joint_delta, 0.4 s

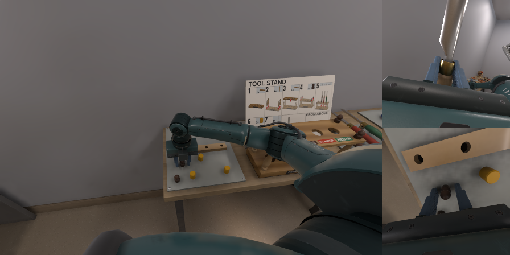R joints 52 34 -67 91 59 -89 67, 469 -166 -17, 1 0 -100, -28 -96 -1, 36. L joints 24 39 46 118 124 -76 -18, 336 342 506, 46 -83 32, -87 -48 1, 26. Torso joints 390. Base. Head -25 42. Camera 106 -35 525, 67 -31 -67, -42 -91 0

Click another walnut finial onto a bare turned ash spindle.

R500500500500500500500464 L501500499501500502501474 B500500500
